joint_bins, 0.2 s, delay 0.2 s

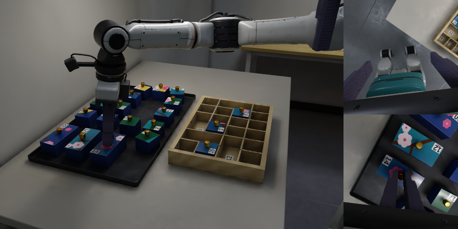R joints 72 54 -63 66 72 -91 28, 569 -466 60, 12 -5 -99, -33 -94 0, 13. L joints 137 4 -88 84 -43 98 -95, 301 -53 362, 0 0 -100, 0 -100 0, 128. Torso joints 362. Base. Camera 670 203 484, -33 -81 -48, -92 38 -1

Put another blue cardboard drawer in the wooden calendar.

134 127 130 127 128 121 130 0 128 128 128 128 128 128 128 255 128 128 128 128
